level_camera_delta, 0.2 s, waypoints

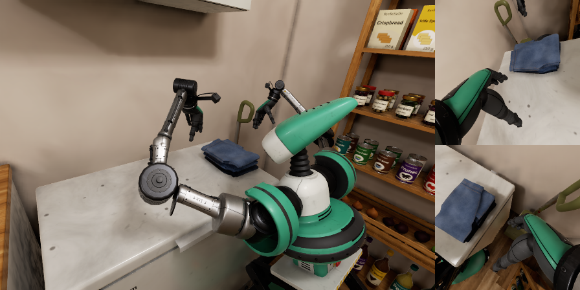R 285 389 1107, 9 80 -59, -69 48 54, 96, tips 15 -12 123, 21 106 124, 4 106 126, -13 107 122, -28 105 102. L -61 343 799, -1 100 -5, -19 -6 -98, 96, tips 15 12 123, 21 -103 125, 4 -106 126, -13 -106 122, -28 -104 102. Base. Camera 1420, 3 44 90, 100 -8 0

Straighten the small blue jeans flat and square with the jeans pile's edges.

done
